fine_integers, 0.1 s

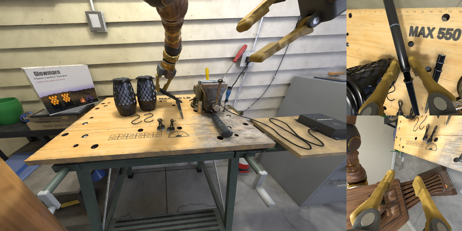R 438 104 274, -52 60 -61, 41 -45 -79, 45. L 593 511 91, 0 42 -91, 91 -37 -17, 22. Camera 159 59 251, 68 57 -46, 64 -77 -1
43752,10406,27431,-21086,-8008,3837,4536,59329,51097,9115,-23127,-15085,-3271,2181

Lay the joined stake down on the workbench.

43754,10408,27423,-21076,-8015,3851,4536,59199,52081,3518,-23170,-15128,-3355,113
